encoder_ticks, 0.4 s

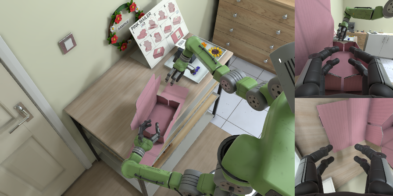R joints 18 26 30 41 71 -118 -68, 639 -241 58, 17 50 -85, -9 87 49, 55, tips 18 -35 146, 18 35 147, -18 35 147, -18 -36 147. L joints 18 -6 42 42 124 -114 26, 527 78 95, 24 -97 -5, -97 -24 0, 24, tips 19 20 147, 18 -20 146, -18 -19 146, -18 20 147. Torso joints 718. Base. Camera 71 532 1265, 41 -40 -82, -77 -63 -8
2254,2345,2394,2512,2861,709,1279,55,18,-35,146,18,35,147,-18,35,147,-18,-36,147,2252,1983,2529,2527,3464,746,2347,24,19,20,147,18,-20,146,-18,-19,146,-18,20,147,718,0,0,2048

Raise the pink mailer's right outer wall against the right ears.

2191,2399,2293,2538,2775,916,1073,55,18,-35,146,18,36,147,-18,35,147,-18,-36,147,2252,1988,2518,2519,3470,744,2335,24,19,20,147,18,-20,147,-18,-19,147,-18,21,146,718,0,0,2048
